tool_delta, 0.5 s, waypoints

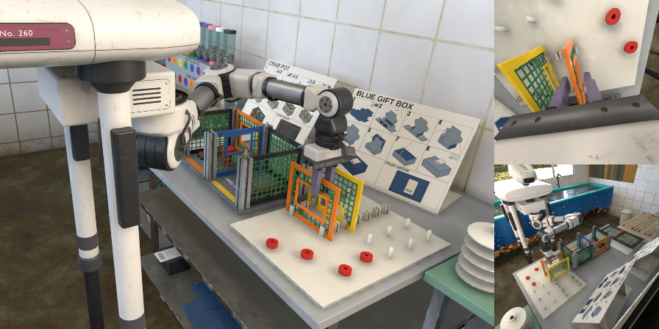R 216 477 947, 0 100 0, -83 0 -56, 29. Base. Camera 1405, 3 41 91, 100 -6 0

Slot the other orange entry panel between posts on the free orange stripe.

R500500500500500500471
